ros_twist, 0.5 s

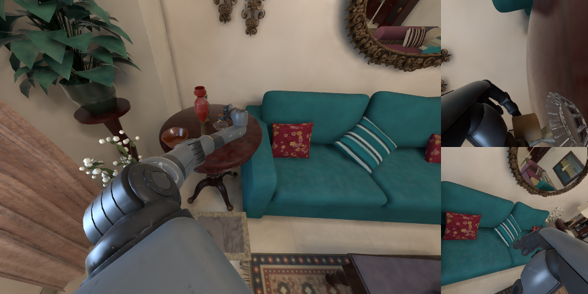R 580 13 1320, 0 0 -100, 100 0 0, 96, tips 17 -13 122, 29 106 124, 6 107 125, -18 107 121. L 652 660 863, -26 83 -49, -91 -38 -15, 19, tips 17 -20 123, 25 -67 125, 6 -45 63, -14 -43 57. Camera 106 62 1347, 49 54 -68, 74 -67 0

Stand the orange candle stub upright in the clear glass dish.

right_twist: {linear: {x: 0.000, y: 0.000, z: 0.000}, angular: {x: 0.00, y: 0.00, z: 0.00}}
right_gripper: {position: 0.096}
right_thumb: {thumb_x: 0.000, thumb_y: 0.000, thumb_z: 0.000}
right_index: {index_x: 0.000, index_y: 0.000, index_z: 0.000}
right_middle: {middle_x: 0.000, middle_y: 0.000, middle_z: 0.000}
right_ring: {ring_x: 0.000, ring_y: 0.000, ring_z: 0.000}
left_twist: {linear: {x: -0.007, y: -0.001, z: -0.083}, angular: {x: 0.00, y: 0.00, z: 0.00}}
left_gripper: {position: 0.004}
left_thumb: {thumb_x: 0.000, thumb_y: 0.000, thumb_z: 0.000}
left_index: {index_x: 0.000, index_y: 0.000, index_z: 0.000}
left_middle: {middle_x: 0.000, middle_y: 0.000, middle_z: 0.000}
left_ring: {ring_x: 0.000, ring_y: 0.000, ring_z: 0.000}
